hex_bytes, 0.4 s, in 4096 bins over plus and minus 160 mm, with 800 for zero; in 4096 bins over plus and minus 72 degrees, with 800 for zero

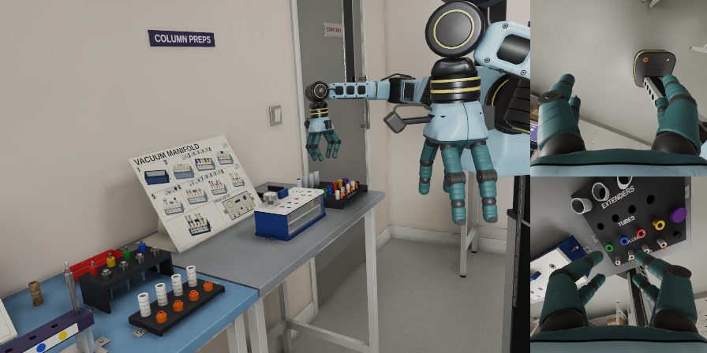R 181 280 1397, 4 99 -9, 87 1 49, 40, tips 19 -28 131, 19 28 131, -19 29 131, -19 -28 131. L 245 185 544, 0 100 0, 5 0 100, 112, tips 19 66 131, 19 -66 131, -19 -66 131, -19 66 131. Base. Camera 451, -2 23 97, 100 9 0

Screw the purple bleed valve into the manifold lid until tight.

8B3B738807747D732FA49800800800800800800800800800800800800800800800800800800000800800800800800800800800800800800800800800800
